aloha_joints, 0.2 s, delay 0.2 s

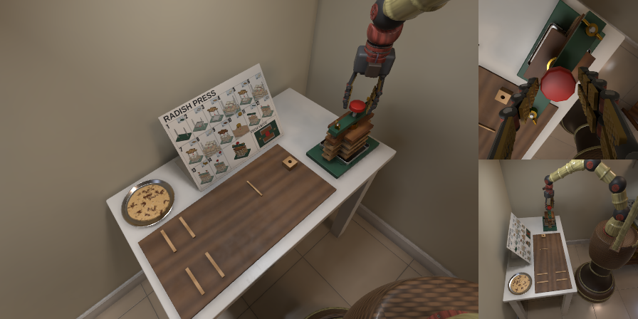R joints 0 27 26 73 0 53 -163, 699 0 233, 0 0 -100, -29 -96 0, 57. Torso joints 255. Camera 47 335 801, 62 6 -78, -1 -100 -8
[0.003, 0.468, 0.460, 1.280, 0.006, 0.925, -2.850, 0.43, 0.255]

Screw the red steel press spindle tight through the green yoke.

[0.007, 0.464, 0.462, 1.283, 0.014, 0.919, -2.936, 0.32, 0.255]
